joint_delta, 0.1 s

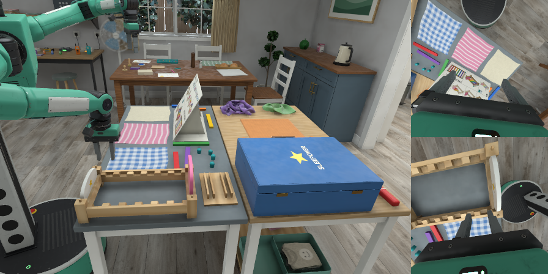R joints 88 98 -111 132 -106 73 -31, 325 -457 167, -1 0 -100, -93 38 1, 38. L joints 108 23 -90 92 -73 97 -110, 577 48 453, 0 0 -100, 0 100 0, 110. Torso joints 719. Base. Camera 248 -1330 688, 43 77 -47, 88 -47 4

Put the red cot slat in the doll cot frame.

R501419519455524503532500 L501501500502501500501500 B500500500
